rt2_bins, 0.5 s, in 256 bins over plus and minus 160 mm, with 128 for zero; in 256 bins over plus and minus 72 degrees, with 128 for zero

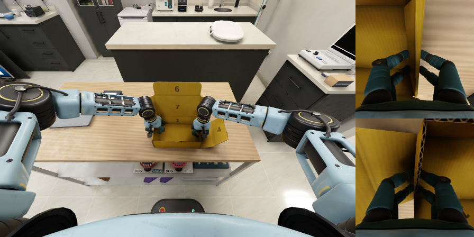R 482 -121 27, 0 1 -100, -1 100 1, 0, tips 19 -5 129, 19 7 130, -19 6 128, -19 -7 129. L 500 118 44, 15 -5 -99, 4 100 -5, 14, tips 19 14 128, 19 -17 129, -19 -15 130, -19 14 128. Base. Head 0 52. Camera 130 0 621, 61 0 -79, 0 -100 0

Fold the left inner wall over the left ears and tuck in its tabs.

0 128 128 128 128 128 128 255 128 128 128 128 128 128 129 128 127 129 129 128 130 132 129 112 91 120 255 128 132 130 128 123 130 128 123 131 128 132 130 128 128 128 128 128
